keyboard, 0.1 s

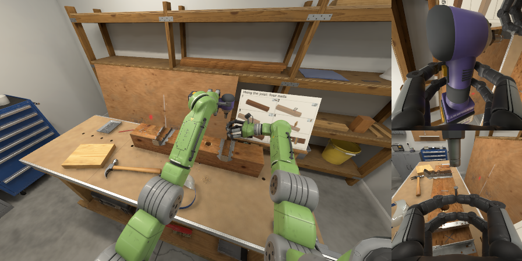R 174 463 596, -83 32 45, 47 -2 88, 0, tips 18 -7 131, 18 7 131, -18 6 131, -18 -6 131. L 95 309 627, 29 37 88, -7 93 -37, 45, tips 19 38 146, 18 -23 145, -18 -24 146, -18 32 146. Base. Camera 706, 0 62 78, 100 0 0

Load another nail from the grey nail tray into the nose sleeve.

R> a1 r1 w1 L> x15
